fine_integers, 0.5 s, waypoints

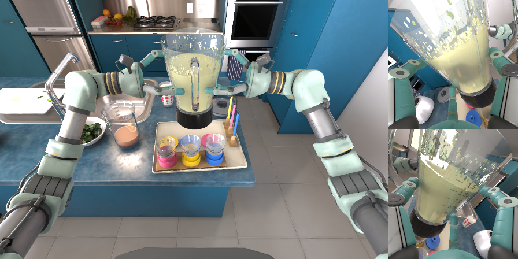R 600 -54 391, 22 98 0, 98 -22 0, 113, tips 0 -77 145, 48 42 146, -46 29 147. L 600 55 389, 22 -97 0, -97 -22 0, 114, tips 0 78 146, 44 -43 146, -47 -29 147. Base. Head 0 43. Camera 114 1 643, 73 0 -69, 0 -100 0
60036,-5441,39089,-13697,-11012,-13701,11329,0,-7658,14548,4758,4164,14581,-4574,2894,14660,60029,5523,38867,13784,-10945,13709,11411,0,7816,14562,4407,-4270,14601,-4722,-2944,14668,0,0,0,8,7501

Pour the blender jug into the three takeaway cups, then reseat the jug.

59760,-4418,39635,-13612,-11056,-13614,9800,0,-6695,14774,5072,2934,14765,-4333,2457,14684,59801,4308,39583,13691,-11006,13653,9937,0,6749,14837,5019,-2906,14774,-4367,-2494,14696,-1,-18,-2,12,7500
